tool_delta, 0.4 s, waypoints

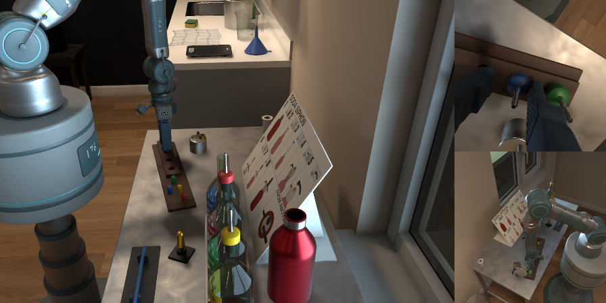R -216 649 1212, -1 100 -1, -26 0 96, 45. Base. Camera 707, -1 50 87, 100 1 0

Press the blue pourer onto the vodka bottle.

R500498516500499501500 B500500500
